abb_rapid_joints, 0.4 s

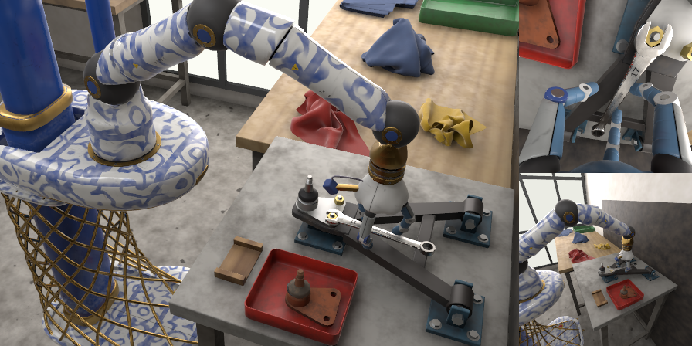R joints 16 50 16 71 -13 61 -75, 633 -61 73, 0 1 -100, 24 97 0, 59, tips 0 -21 145, 28 34 147, -27 40 147. Torso joints 520. Base. Camera 691 -813 801, -28 73 -62, 93 36 0
MoveAbsJ [15.6,50.0,16.0,70.6,-13.3,61.4,-74.5], vmax, fine, tool0;
g_MoveTo 59.4;
Set_thumb [0.0,-20.7,145.3];
Set_index [28.0,33.9,147.0];
Set_middle [-27.2,40.1,146.5];
Set_torso [520.0];
Set_base [0.0,0.0,0.0];

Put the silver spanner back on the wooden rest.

MoveAbsJ [16.7,49.6,15.0,71.2,-13.6,61.0,-73.8], vmax, fine, tool0;
g_MoveTo 45.8;
Set_thumb [0.0,-20.8,145.3];
Set_index [25.4,13.6,146.2];
Set_middle [-27.2,14.5,146.8];
Set_base [0.0,-0.1,0.0];
